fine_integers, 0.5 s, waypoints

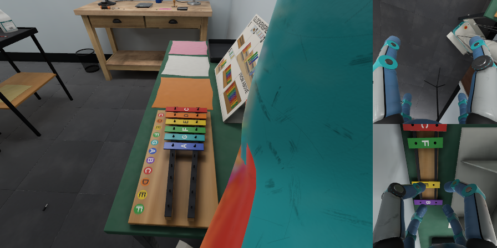R 35 -736 157, 0 -1 -100, 95 -30 0, 43, tips 0 -29 123, 29 0 124, 0 28 123, -28 0 123. L 485 271 509, 0 -1 -100, 0 -100 1, 126, tips 0 73 123, 73 0 123, 0 -73 123, -73 0 123. Base. Head -60 45. Camera 116 -71 424, 35 -61 -71, -87 -50 0
3463,-73562,15667,25305,18535,-101,4318,0,-2867,12293,2881,0,12361,0,2792,12272,-2824,0,12305,48505,27089,50877,31343,17,-71,12610,0,7270,12313,7278,0,12309,0,-7277,12310,-7277,0,12309,0,0,0,-10475,7838

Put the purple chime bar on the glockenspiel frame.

7736,-82586,20187,25296,18533,-88,4334,0,-2860,12247,2872,0,12366,0,2803,12267,-2831,0,12300,48502,27084,50877,31342,16,-81,12610,0,7273,12311,7280,0,12308,0,-7278,12309,-7280,0,12308,19,-4,2,-10474,7825
